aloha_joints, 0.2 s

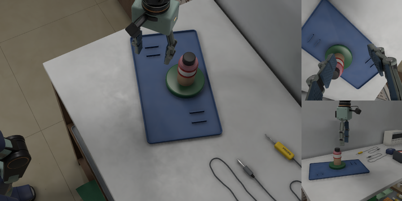R joints -17 37 -26 83 17 63 123, 589 0 216, 0 0 -100, -72 70 0, 70. Torso joints 399. Camera 320 -605 1143, 20 44 -87, 93 -36 3
[-0.298, 0.647, -0.447, 1.451, 0.294, 1.108, 2.140, 0.51, 0.399]

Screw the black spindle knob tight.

[-0.297, 0.650, -0.447, 1.449, 0.295, 1.107, 2.140, 0.51, 0.399]
